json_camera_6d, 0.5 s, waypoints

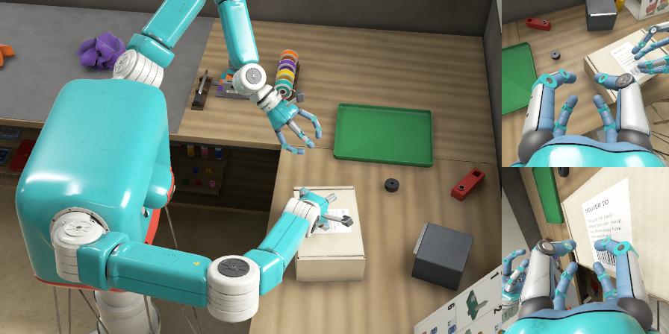R 157 96 1822, 25 -5 97, -81 54 24, 40, tips 0 -27 123, 26 0 123, 0 26 123, -26 0 123. L 142 -61 1901, 69 71 15, 3 18 -98, 40, tips 0 27 123, 27 0 123, 0 -27 123, -27 0 123. Base. Camera 1454, -1 -72 -69
{"right": {"position": [0.157, 0.096, 1.822], "rotation": [0.535, 0.839, -0.096, -0.806, 0.541, 0.239], "gripper": 0.040, "thumb": [0.000, -0.027, 0.123], "index": [0.026, 0.000, 0.123], "middle": [0.000, 0.026, 0.123], "ring": [-0.026, 0.000, 0.123]}, "left": {"position": [0.142, -0.061, 1.901], "rotation": [0.725, -0.681, -0.106, 0.026, 0.181, -0.983], "gripper": 0.040, "thumb": [0.000, 0.027, 0.123], "index": [0.027, 0.000, 0.123], "middle": [0.000, -0.027, 0.123], "ring": [-0.027, 0.000, 0.123]}, "base": [0.000, 0.000, 0.000]}

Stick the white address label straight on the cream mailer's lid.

{"right": {"position": [0.142, 0.119, 1.732], "rotation": [0.416, 0.897, -0.147, -0.825, 0.440, 0.355], "gripper": 0.040, "thumb": [0.000, -0.027, 0.123], "index": [0.027, 0.000, 0.123], "middle": [0.000, 0.027, 0.123], "ring": [-0.027, 0.000, 0.123]}, "left": {"position": [0.142, -0.061, 1.901], "rotation": [0.724, -0.681, -0.106, 0.026, 0.181, -0.983], "gripper": 0.039, "thumb": [0.000, 0.027, 0.123], "index": [0.028, 0.000, 0.123], "middle": [0.000, -0.027, 0.123], "ring": [-0.027, 0.000, 0.124]}, "base": [0.000, 0.000, 0.000]}
